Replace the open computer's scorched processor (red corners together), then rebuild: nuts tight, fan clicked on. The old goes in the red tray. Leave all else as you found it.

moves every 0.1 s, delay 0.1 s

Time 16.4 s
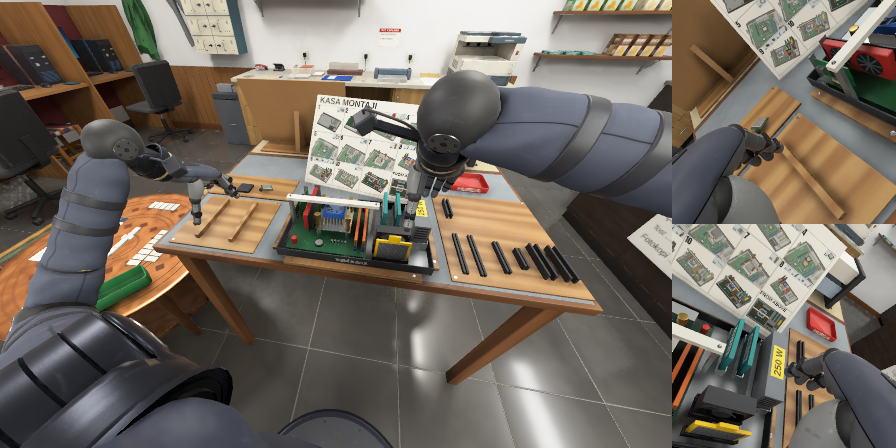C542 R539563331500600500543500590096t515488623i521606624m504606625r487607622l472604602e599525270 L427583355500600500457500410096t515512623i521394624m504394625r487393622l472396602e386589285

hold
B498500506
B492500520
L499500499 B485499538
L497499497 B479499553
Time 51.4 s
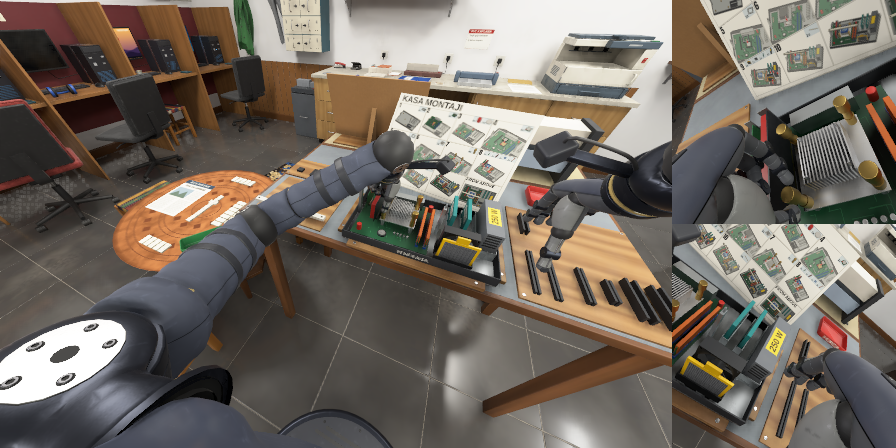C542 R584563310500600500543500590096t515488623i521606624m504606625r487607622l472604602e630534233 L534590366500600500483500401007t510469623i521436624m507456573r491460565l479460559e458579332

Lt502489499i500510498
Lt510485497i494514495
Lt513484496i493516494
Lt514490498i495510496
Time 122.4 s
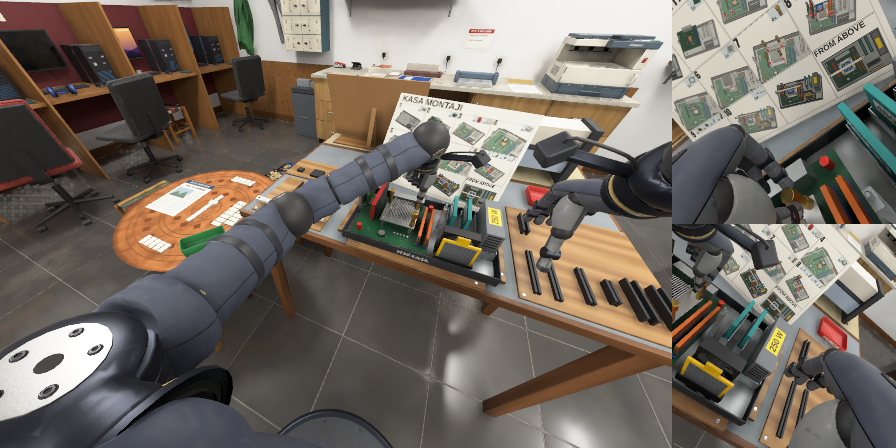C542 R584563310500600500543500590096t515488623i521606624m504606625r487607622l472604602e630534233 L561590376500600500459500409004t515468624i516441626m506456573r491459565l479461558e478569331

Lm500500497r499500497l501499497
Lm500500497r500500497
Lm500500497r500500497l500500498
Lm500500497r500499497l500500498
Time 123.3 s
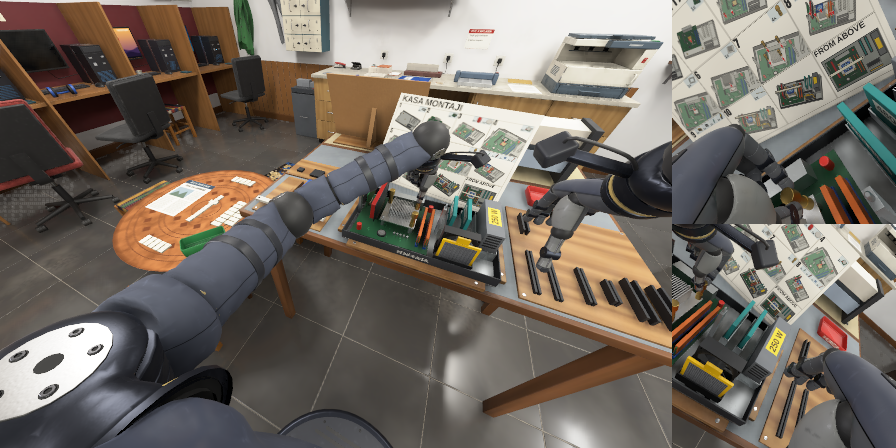C542 R584563310500600500543500590096t515488623i521606624m504606625r487607622l472604602e630534233 L561590376500600500459500409004t515467624i516442626m506456565r490459557l478459552e478570331

hold
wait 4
L499499499
hold
hold
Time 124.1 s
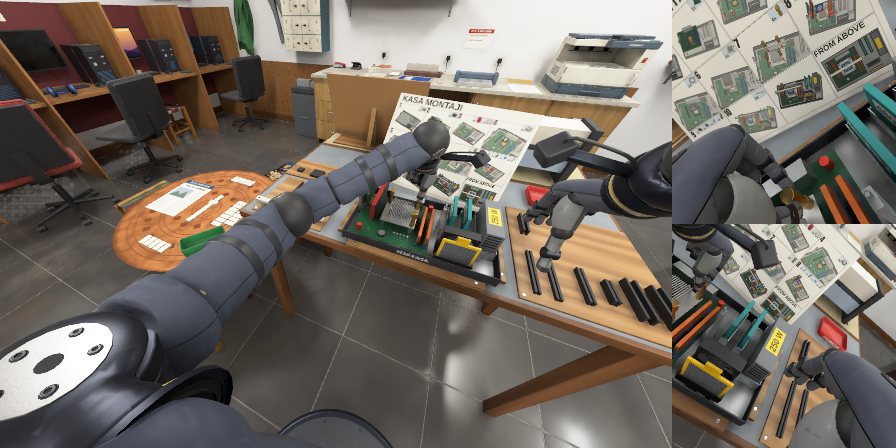C542 R584563310500600500543500590096t515488623i521606624m504606625r487607622l472604602e630534233 L560590376500600500459500409003t515467624i516441626m506456563r490458556l478458551e477570331

Lt501491497i501509497m500500501r500500501l500500501
Lt500502500i500498500m500500502r500501502
Lt500505500i501495500m500500503l500501502
Lt496504500i504497500r500501502
Lt491500500i508500500m500500502r500500502l501501502
Lt488496500i511504500m500500502r500500502
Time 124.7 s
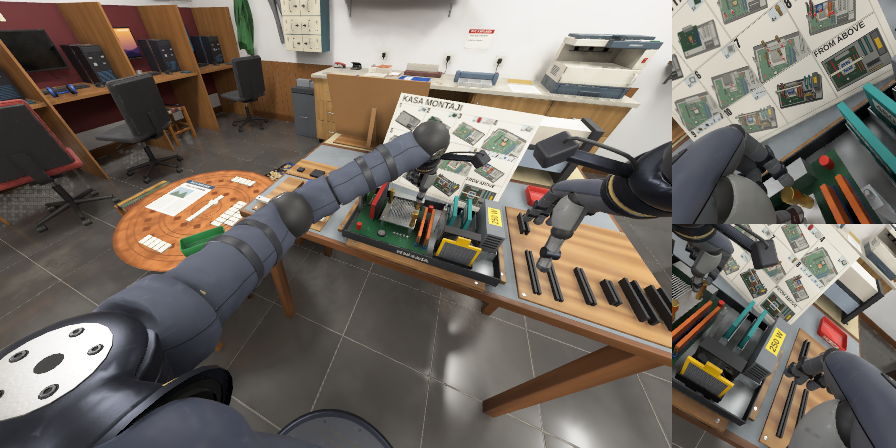C542 R584563310500600500543500590096t515488623i521606624m504606625r487607622l472604602e630534233 L560590376500600500459500409009t513471624i518437626m506456566r490459559l478459553e477570331

Lt490494500i509505500r500500502l501500502
Lt497492500i503507499m500500502
Lt505490499i497510498r500500501
Lt510487498i494513496r500500501
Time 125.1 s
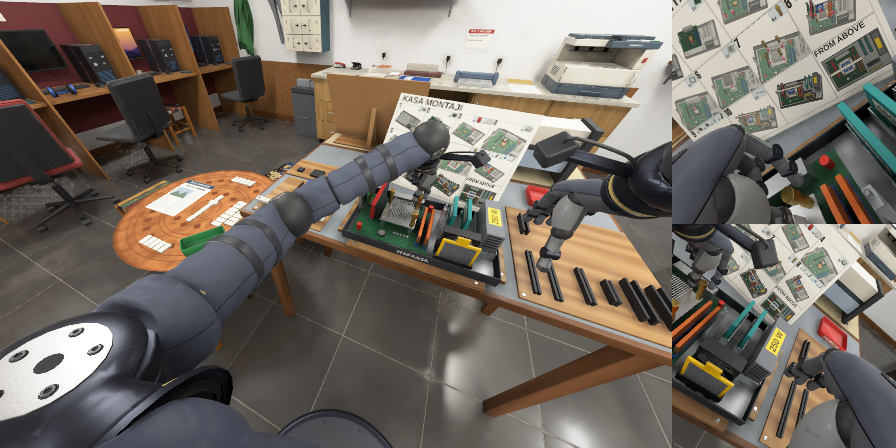C542 R584563310500600500543500590096t515488623i521606624m504606625r487607622l472604602e630534233 L560590376500600500459500409001t503466625i527444626m506456568r490459561l479459555e477570331

Lt512490499i495510498
Li496509497l500500501
Lt510493498i496508496m500500501
L500501500i496509496
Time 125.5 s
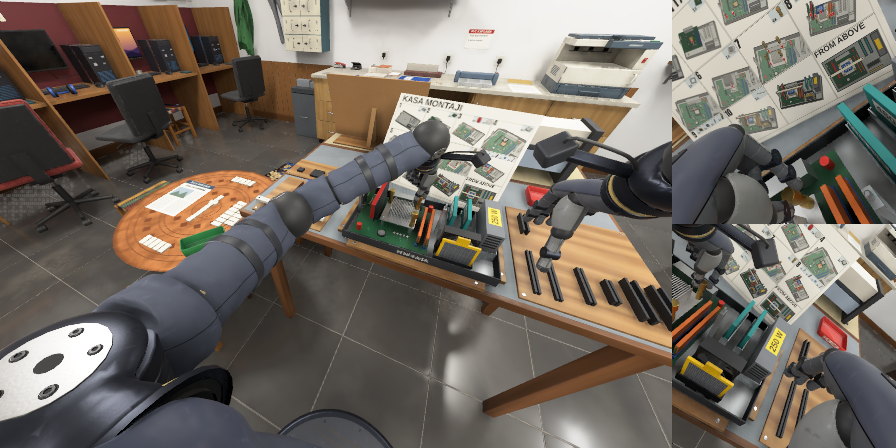C542 R584563310500600500543500590096t515488623i521606624m504606625r487607622l472604602e630534233 L560589376500600500459500409000t507463625i525445626m506456568r490459562l479459556e477569331

Lt510491497i495510496
Lt510490497i495510496
Lt511489496r500500501
Li497512496
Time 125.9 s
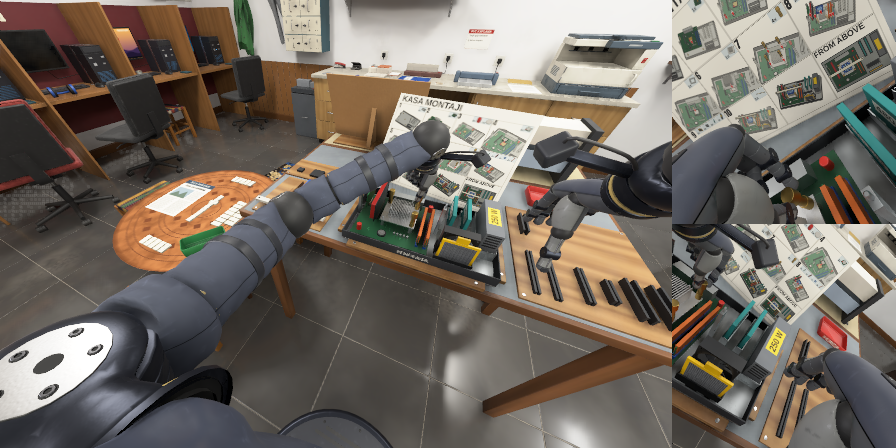C542 R584563310500600500543500590096t515488623i521606624m504606625r487607622l472604602e630534233 L561590376500600500459500409002t510465625i520442627m506456569r490459562l479459556e477569331

hold
Lt503501500i498500500
Lt502504499i499497499
Lt501505499i499496499
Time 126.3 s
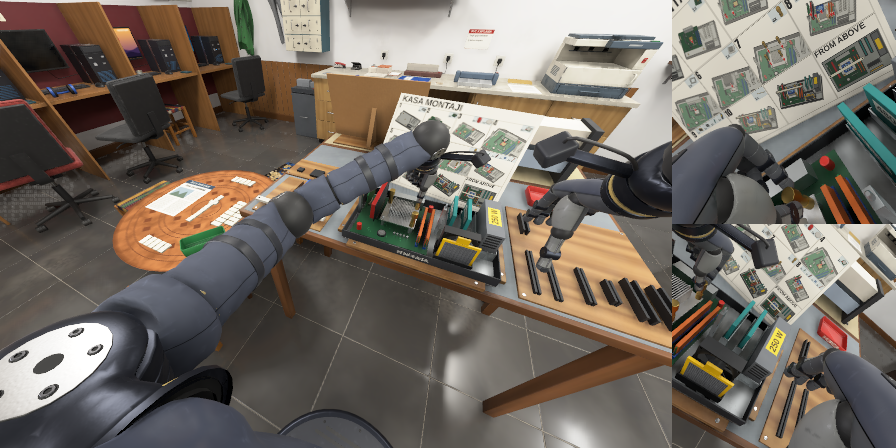C542 R584563310500600500543500590096t515488623i521606624m504606625r487607622l472604602e630534233 L560590376500600500459500409004t515467625i516440627m506456569r490459563l479459557e477569331

Lt498504499i501497499
Lt492501500i506499500
Lt488497500i511502500
Lt488494500i512505500
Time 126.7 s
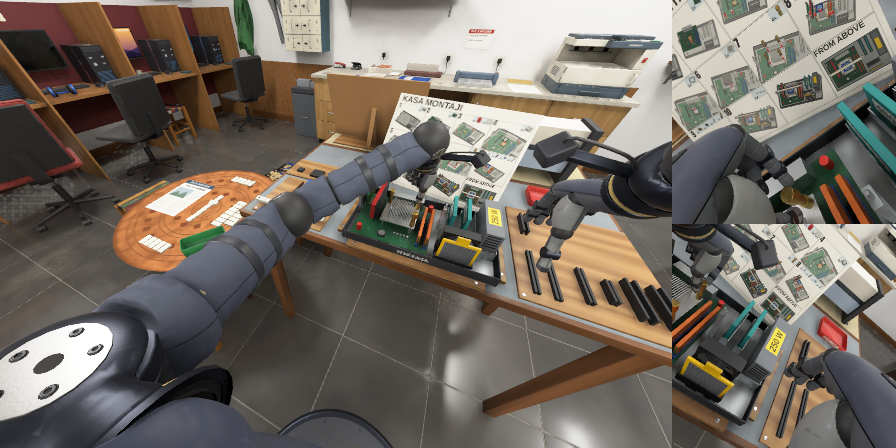C542 R584563310500600500543500590096t515488623i521606624m504606625r487607622l472604602e630534233 L560590376500600500459500409010t511471624i519437626m506456569r490459563l479459557e477570331

Lt494493500i507507500
Lt502491500i500509499
Lt508488499i494512497
Lt510486498i493513496
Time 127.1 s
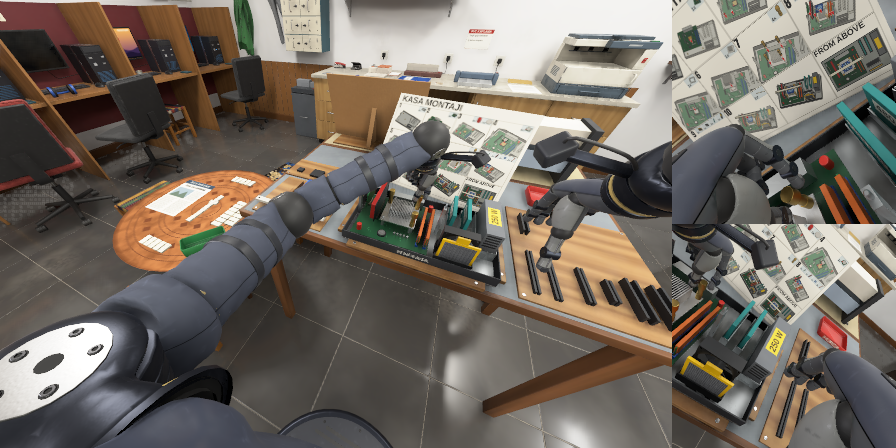C542 R584563310500600500543500590096t515488623i521606624m504606625r487607622l472604602e630534233 L561590376500600500459500409000t504464624i527445626m506456569r490459563l479459557e478570331

Lt510493499i495508497
hold
Lt511492498
Lt511491497i496509496
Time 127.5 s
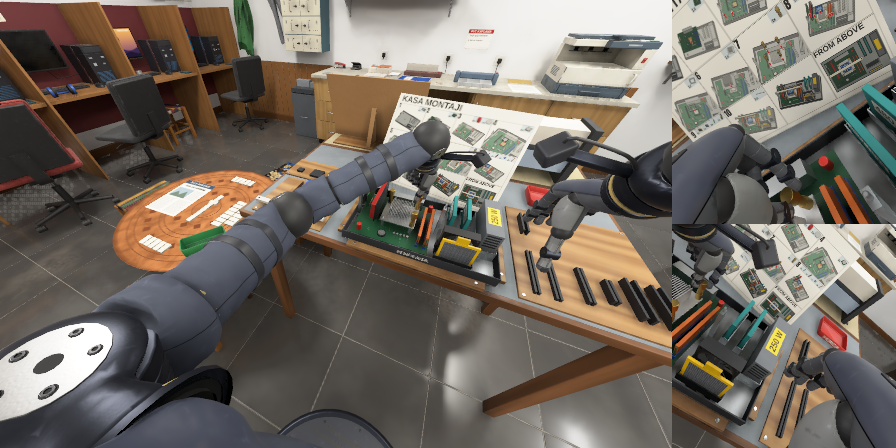C542 R584563310500600500543500590096t515488623i521606624m504606625r487607622l472604602e630534233 L561590376500600500458500409000t507464625i524445626m506456569r490459563l479459557e478569331

hold
Lt510489496i495510495
Lt509488496
Li498512496
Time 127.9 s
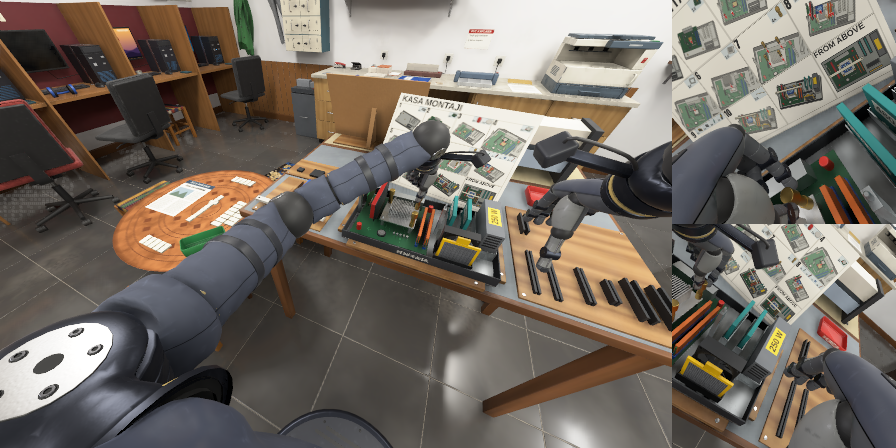C542 R584563310500600500543500590096t515488623i521606624m504606625r487607622l472604602e630534233 L561590376500600500458500409002t512466625i519442626m506456569r490459563l479459557e477569331

Lt507487495
Lt502502499i499498500
Lt501505500i499496500
Lt499505500
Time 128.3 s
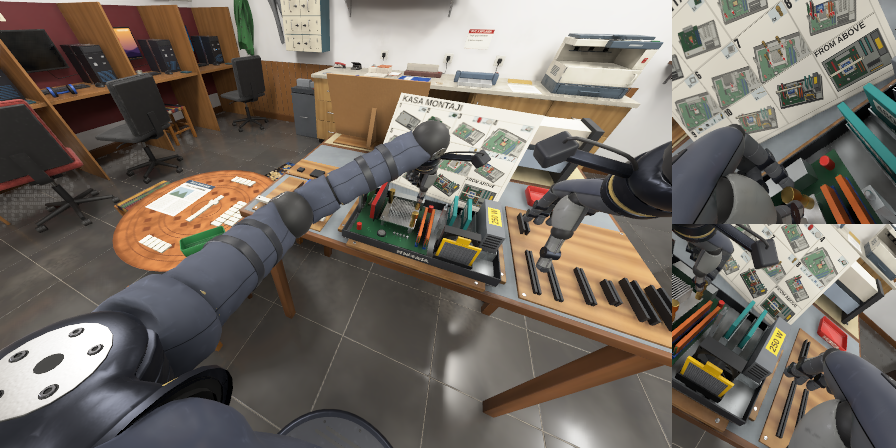C542 R584563310500600500543500590096t515488623i521606624m504606625r487607622l472604602e630534233 L560590376500600500459500409005t516468624i516440626m506456569r490459563l479459557e477569331

Lt495503500i504498500
Lt489499500i509501500
Lt487495500i512504500
Lt491493500i509506500
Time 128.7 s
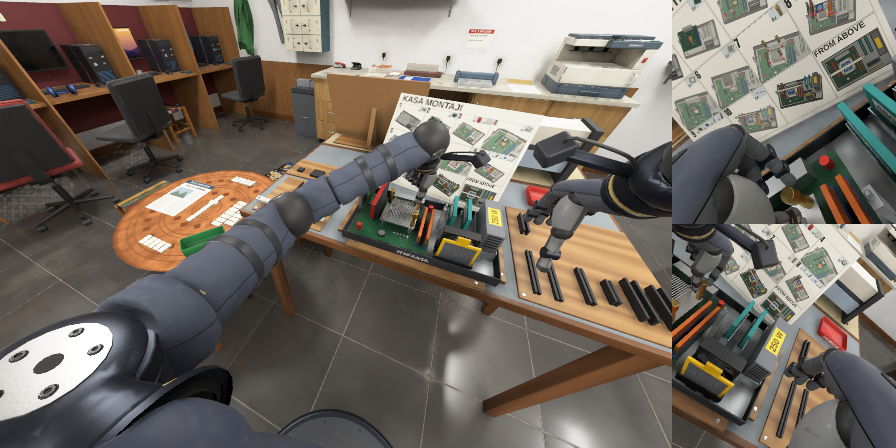C542 R584563310500600500543500590096t515488623i521606624m504606625r487607622l472604602e630534233 L560590376500600500459500409009t509471624i522438626m506456569r490459563l479459557e477570331

Lt498492500i502508499
Lt506489499i496511497
Lt510486498i494513496
Lt511490498i495509497
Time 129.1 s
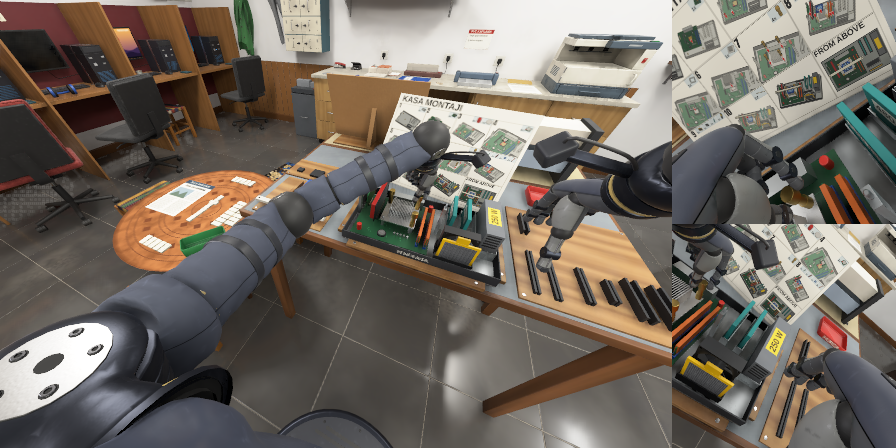C542 R584563310500600500543500590096t515488623i521606624m504606625r487607622l472604602e630534233 L561590376500600500459500409000t505463625i526446626m506456569r490459563l479459557e478570331

Lt510493498
Li496508497
Lt510491497i496509496
Lt510490497i495509496
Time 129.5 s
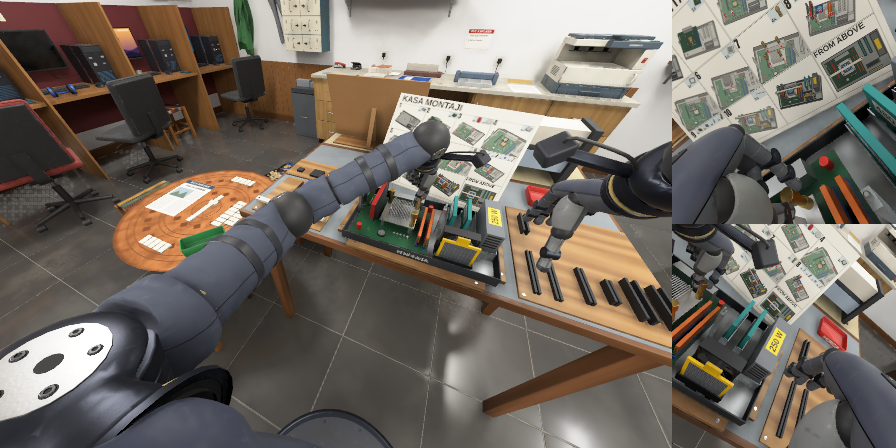C542 R584563310500600500543500590096t515488623i521606624m504606625r487607622l472604602e630534233 L561590376500600500459500409000t507464625i524445626m506456569r490459563l479459557e477569331

Lt510489496
Lt510488496i497511496
Li498512496
hold
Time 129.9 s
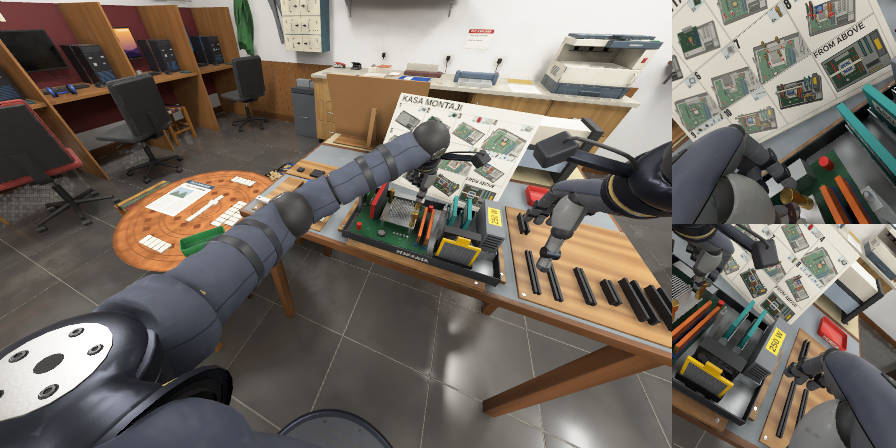C542 R584563310500600500543500590096t515488623i521606624m504606625r487607622l472604602e630534233 L561590376500600500459500409003t513466625i519442627m506456569r490459563l479459557e477569331

Lt503501500i498499500
Lt501504499i499496499
Lt500505499i499496499
Lt497503499i502497499
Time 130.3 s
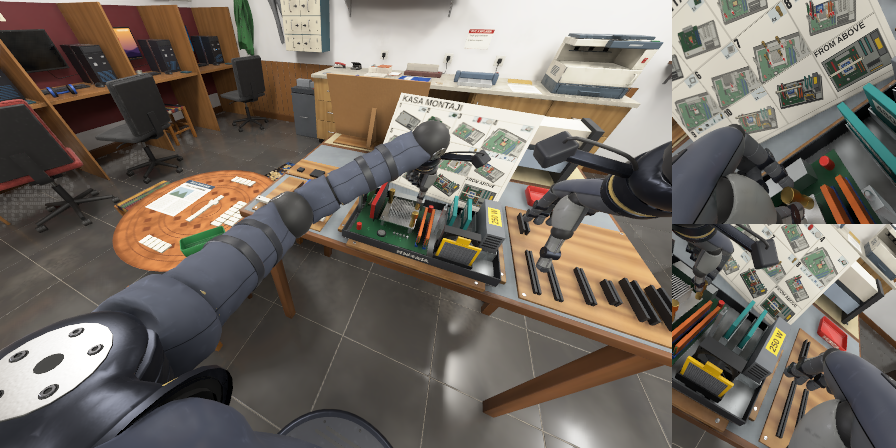C542 R584563310500600500543500590096t515488623i521606624m504606625r487607622l472604602e630534233 L560590376500600500459500409006t516469624i516439626m506456569r490459563l479459557e477569331

Lt492501500i507500500
Lt488496500i511503500
Lt488494500i511506500
Lt495492500i505507500
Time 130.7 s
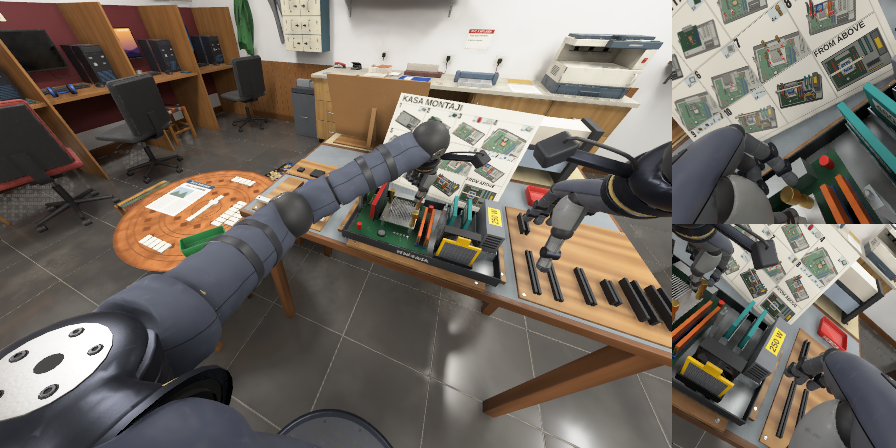C542 R584563310500600500543500590096t515488623i521606624m504606625r487607622l472604602e630534233 L560590376500600500459500409007t507469624i524439626m506456569r490459563l479459557e477570331

Lt503490500i498510499
Lt509487499i494512497
Lt512490499
Li496508497
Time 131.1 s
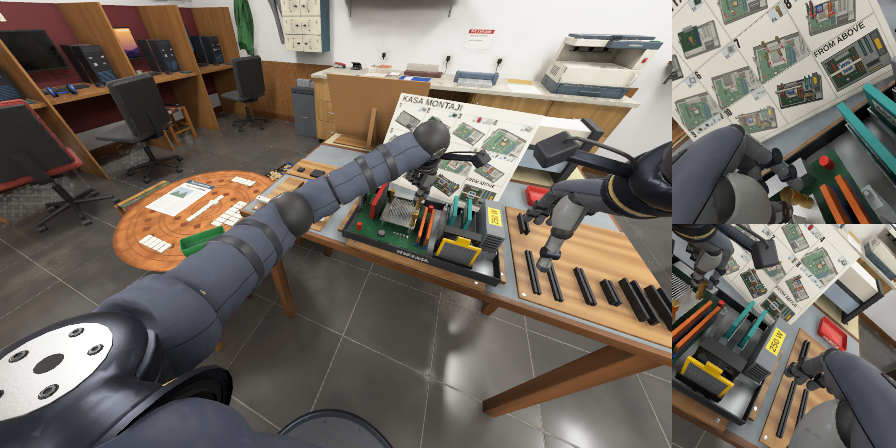C542 R584563310500600500543500590096t515488623i521606624m504606625r487607622l472604602e630534233 L561590376500600500459500409000t505462625i525446626m506456569r490459563l479459557e478569331

Lt510493498
Lt510492497i496508496
Lt510491497i495509496
Lt511490497
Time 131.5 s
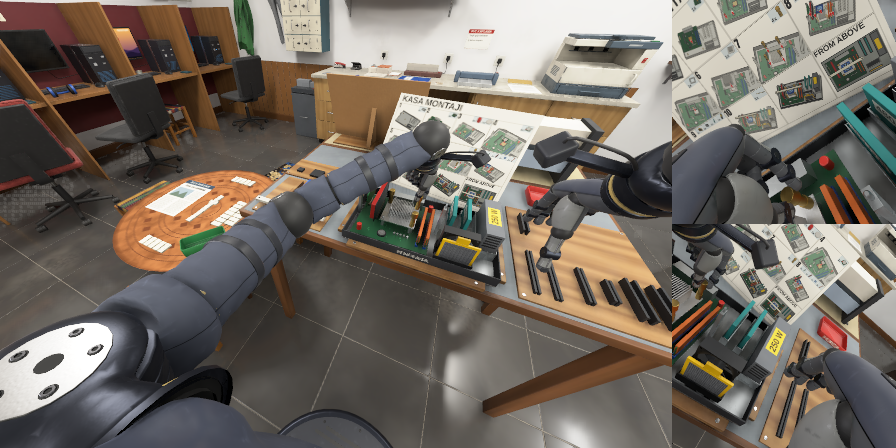C542 R584563310500600500543500590096t515488623i521606624m504606625r487607622l472604602e630534233 L561590376500600500459500409000t508464624i524444626m506456569r490459563l479459557e478569331

Lt510489496i495511495
Lt510488496i497512496
hold
Lt503500500i499500500
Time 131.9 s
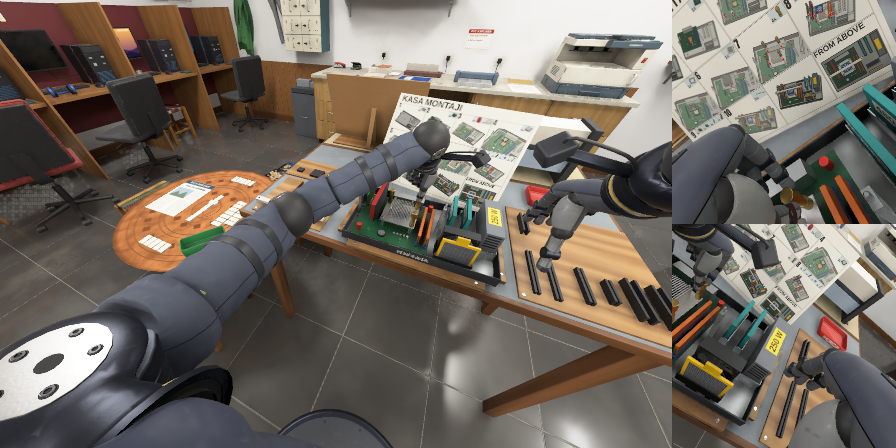C542 R584563310500600500543500590096t515488623i521606624m504606625r487607622l472604602e630534233 L561590376500600500459500409003t514466625i516441626m506456569r490459563l479459557e477569331

Lt501503500i499498500
Lt500505499i499496499
Lt498504499i500497499
Lt494502500i505498500
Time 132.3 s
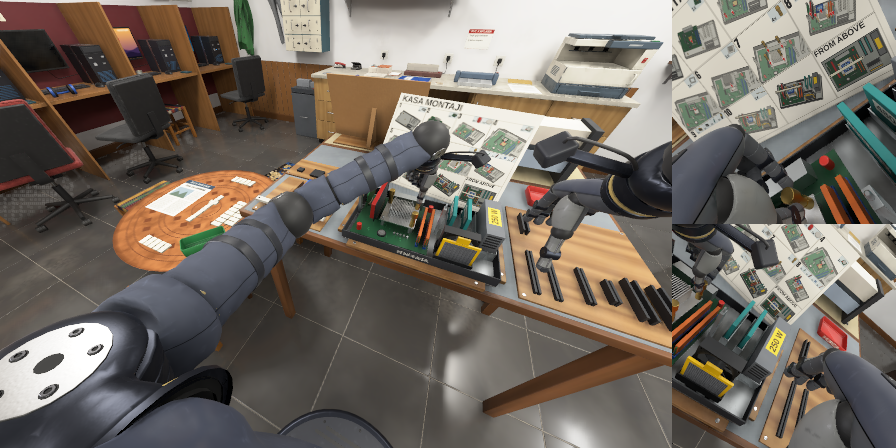C542 R584563310500600500543500590096t515488623i521606624m504606625r487607622l472604602e630534233 L560590376500600500459500409008t516470624i515439626m506456569r490459563l479459557e477570331

Lt489498500i510501500
Lt488494500i512505500
Lt492492500i508507500
Lt500491500i501508499
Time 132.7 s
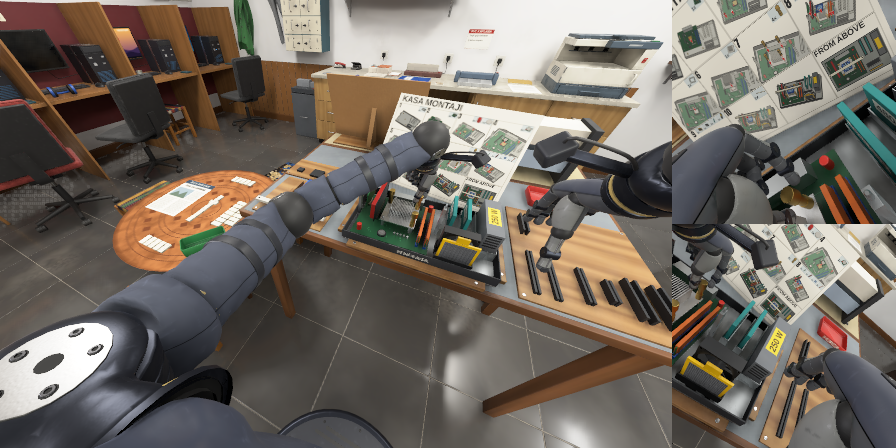C542 R584563310500600500543500590096t515488623i521606624m504606625r487607622l472604602e630534233 L560590376500600500459500409005t504468624i527440626m506456569r490459563l479459557e477570331

Lt507489499i495511497
Lt510486498i493513496
Lt511491499i496508498
Lt510493498i496508497
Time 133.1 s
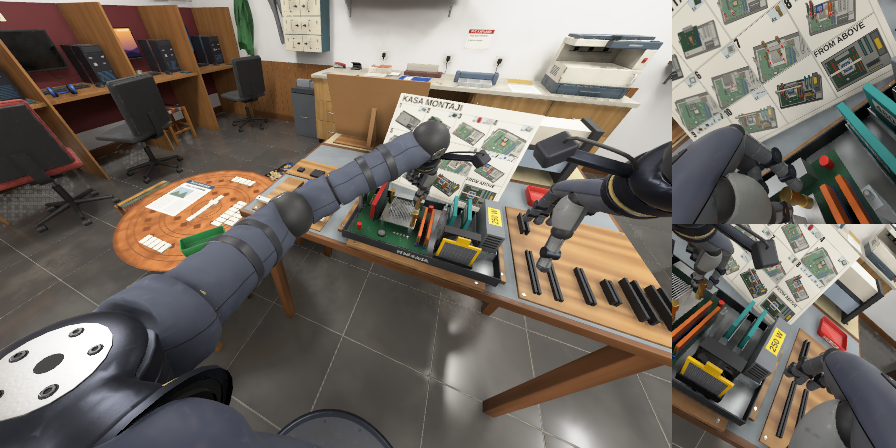C542 R584563310500600500543500590096t515488623i521606624m504606625r487607622l472604602e630534233 L561590376500600500459500409000t505462625i524446626m506456569r490459563l479459557e478569331

Lt511492498
Lt510491497i496509496
Lt510490497i496509496
Lt509489496
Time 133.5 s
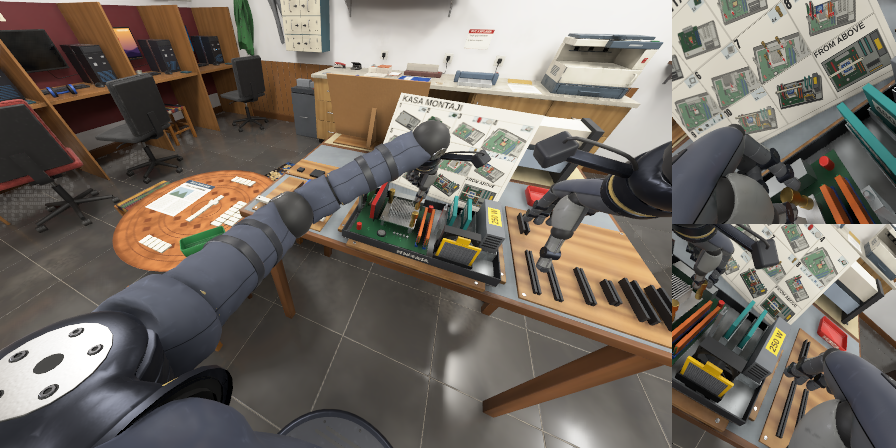C542 R584563310500600500543500590096t515488623i521606624m504606625r487607622l472604602e630534233 L561590376500600500459500409001t510466625i522444626m506456569r490459563l479459557e478569331

Lt508488495i496511495
Lt507487495
hold
Lt500501499i500499500
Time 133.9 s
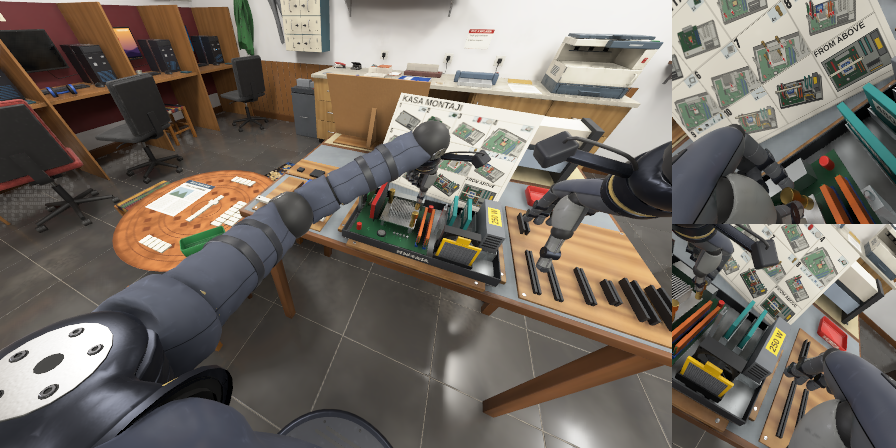C542 R584563310500600500543500590096t515488623i521606624m504606625r487607622l472604602e630534233 L560590376500600500459500409003t517467625i516442626m506456569r490459563l479459557e477569331

Lt499504500i499496500
Lt498505500i499495500
Lt495503500i503497500
Lt490499500i508500500
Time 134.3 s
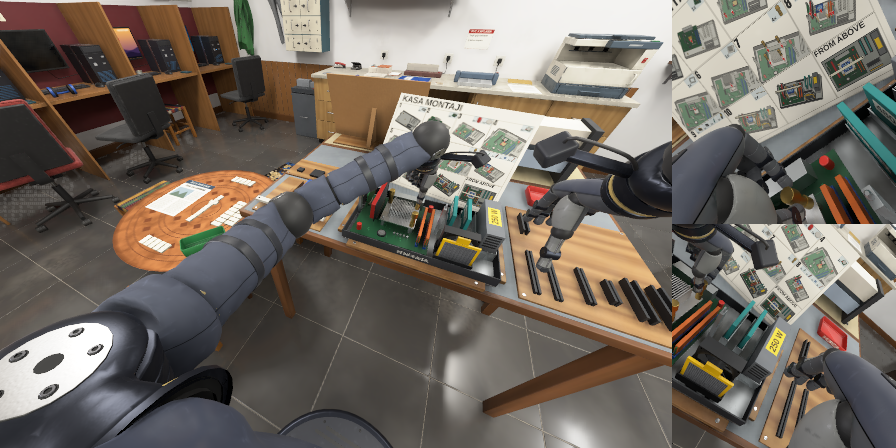C542 R584563310500600500543500590096t515488623i521606624m504606625r487607622l472604602e630534233 L560590376500600500459500409009t516471624i515438626m506455569r490459563l479459557e477570331

Lt487495500i512504500
Lt489494500i510506500
Lt497492499i504507499
Lt505490499i497510498
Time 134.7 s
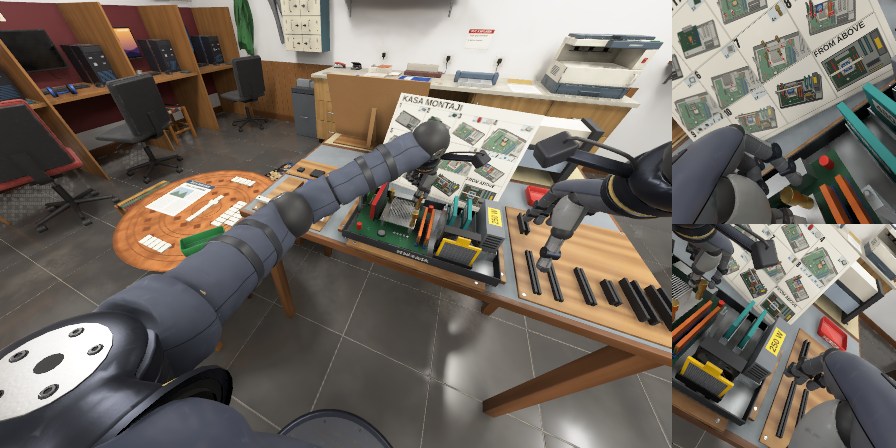C542 R584563310500600500543500590096t515488623i521606624m504606625r487607622l472604602e630534233 L560590376500600500459500409003t502467624i528442626m506456569r490459563l479459557e477570331

Lt510487498i494513496
Lt512490499i495509498
hold
Lt510493498i496508497
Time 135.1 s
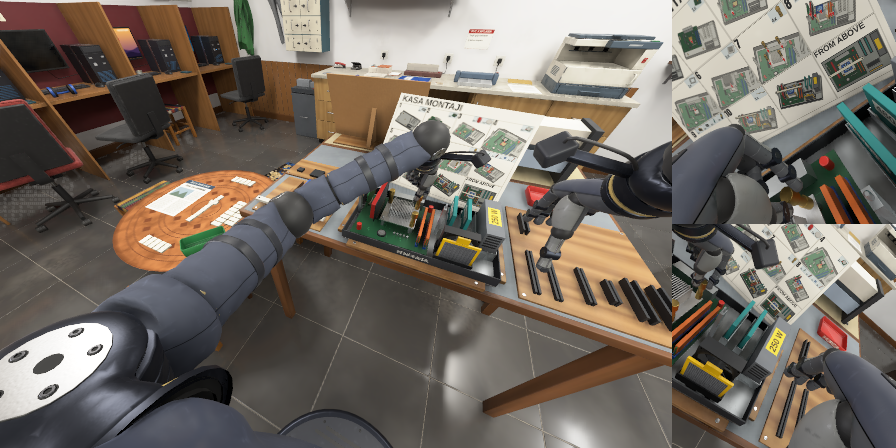C542 R584563310500600500543500590096t515488623i521606624m504606625r487607622l472604602e630534233 L561590376500600500459500409000t506463625i525446626m506456569r490459563l479459557e478569331

Lt510492497i496509496
Lt509490496i495509495
Lt509489496
Lt508488496i496511496
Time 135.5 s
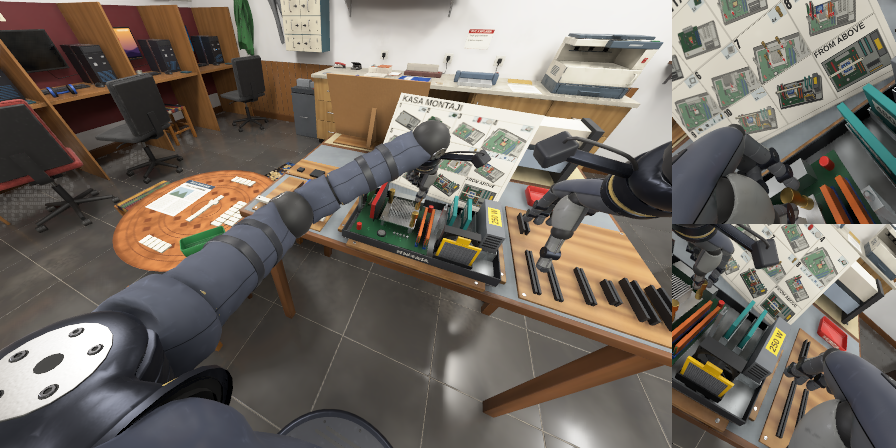C542 R584563310500600500543500590096t515488623i521606624m504606625r487607622l472604602e630534233 L561590376500600500459500409002t511466625i521443626m506456569r490459563l479459557e478569331

Lt508487496
hold
Lt501500500i499500500
Lt499503500i499497500
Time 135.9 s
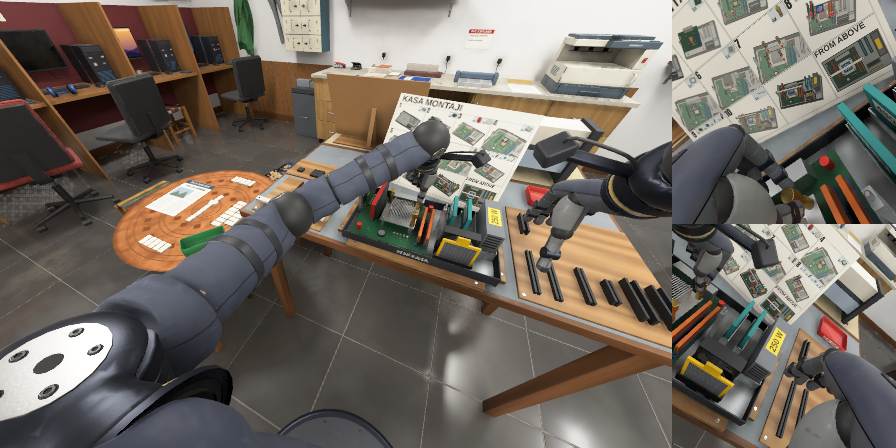C542 R584563310500600500543500590096t515488623i521606624m504606625r487607622l472604602e630534233 L560590376500600500459500409003t517467625i516441626m506456569r490459563l479459557e478569331

Lt499505499i500495499
Lt497504499i502497499
Lt492501500i506499500
Lt488497500i510503500
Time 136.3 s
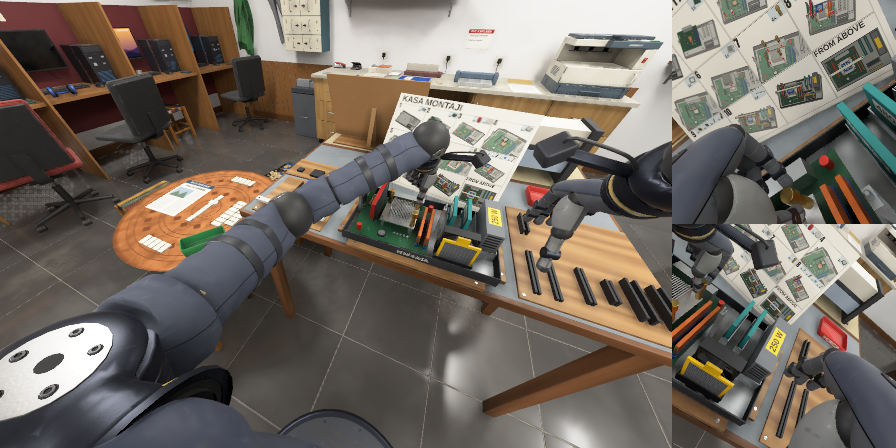C542 R584563310500600500543500590096t515488623i521606624m504606625r487607622l472604602e630534233 L560590376500600500459500409010t514471624i518437626m506456569r490459563l479459557e477570331

Lt488494500i511505500
Lt493493500i506507500
Lt502491500i500509499
Lt508488499i495512497
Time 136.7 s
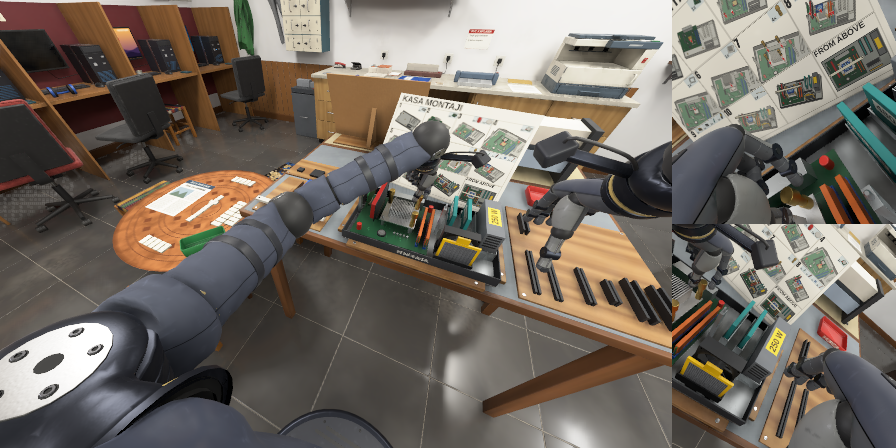C542 R584563310500600500543500590096t515488623i521606624m504606625r487607622l472604602e630534233 L560590376500600500459500409002t503467625i528443626m506456569r490459563l479459557e477570331

Lt511486498i494512496
Lt510492499i496507498
Lt510493498
Li497507497
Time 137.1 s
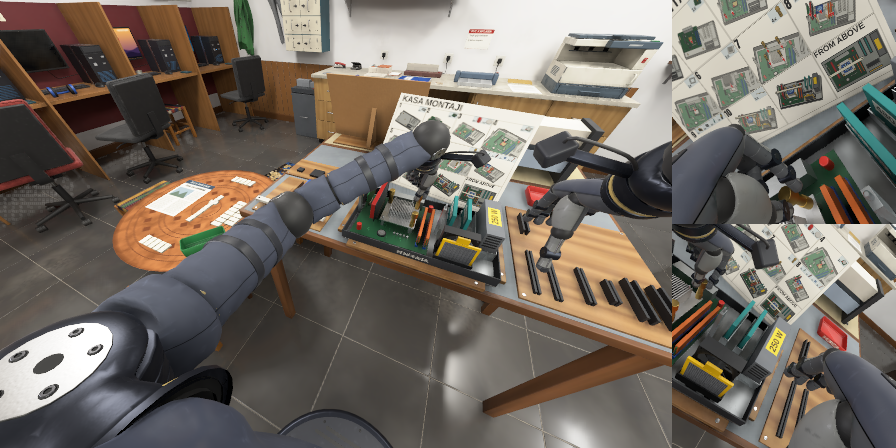C542 R584563310500600500543500590096t515488623i521606624m504606625r487607622l472604602e630534233 L561590376500600500459500409000t506463625i524446626m506456569r490459563l479459557e477569331

Lt509492497i496508496
Lt509491497
Li496509496
hold
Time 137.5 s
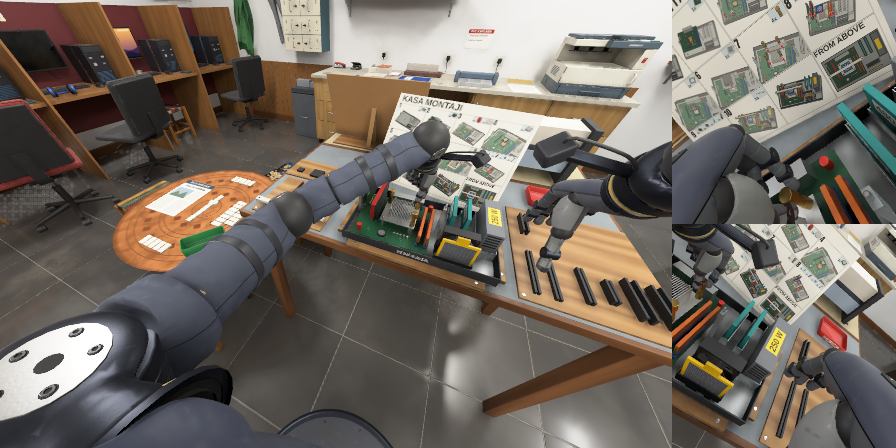C542 R584563310500600500543500590096t515488623i521606624m504606625r487607622l472604602e630534233 L561590376500600500459500409001t511466625i522443626m506456569r490459563l479459557e477569331

Lt507488496
hold
Lt498501499i500498500
Lt496504499i501495499
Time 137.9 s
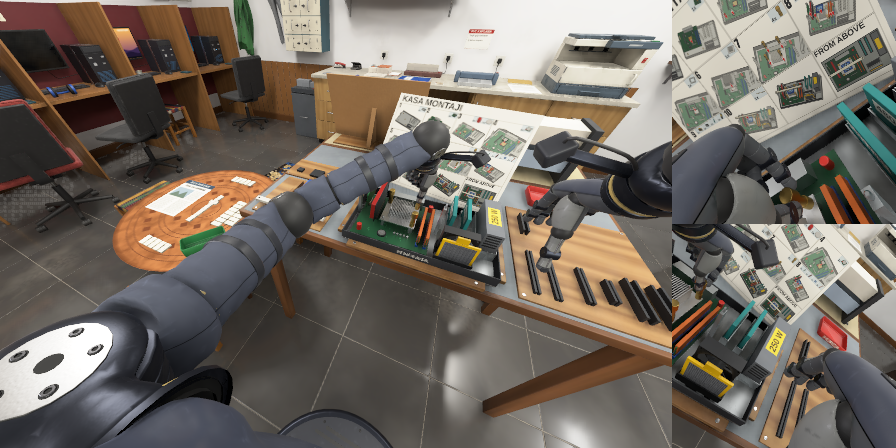C542 R584563310500600500543500590096t515488623i521606624m504606625r487607622l472604602e630534233 L560590376500600500459500409003t515466625i519442626m506456569r490459563l479459557e477569331

Lt495504500i502496500
Lt494502500i504498500
Lt493498500i506502500
Lt492495500i507505500
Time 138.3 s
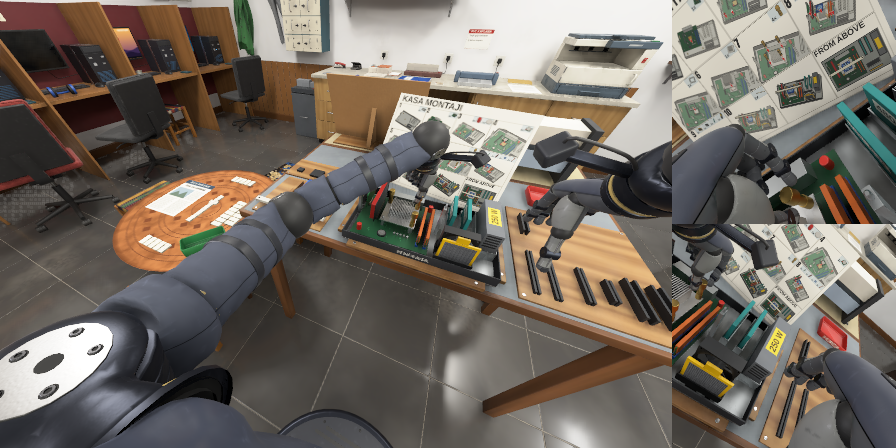C542 R584563310500600500543500590096t515488623i521606624m504606625r487607622l472604602e630534233 L560590376500600500459500409009t508470624i522438626m506456569r490459563l479459557e477570331

Lt495494500i505506500
Lt500493499i500507499
Lt507490499i496510498
Lt511487498i494512496
